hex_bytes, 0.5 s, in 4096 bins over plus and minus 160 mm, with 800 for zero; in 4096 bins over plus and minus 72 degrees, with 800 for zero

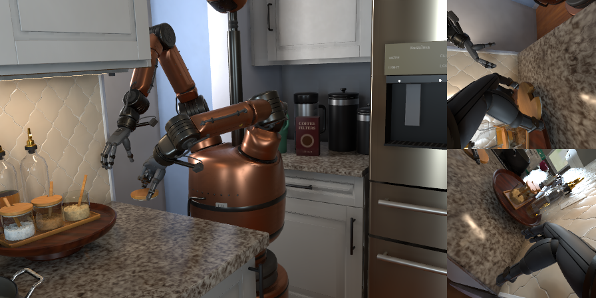R -352 314 1406, 0 100 0, -57 0 -82, 81, tips 13 -10 103, 18 89 104, 3 90 105, -11 90 102. L -227 340 1147, -46 87 -20, 39 0 -92, 49, tips 13 3 105, 13 -80 105, 5 -38 53, -8 -35 48. Camera 1382, -1 20 98, 100 5 0

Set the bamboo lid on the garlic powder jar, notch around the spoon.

8008008008008008000008008008008008008008008008008008008002F86738E865F7F652B95B8008008008008008008008008008007F47F5
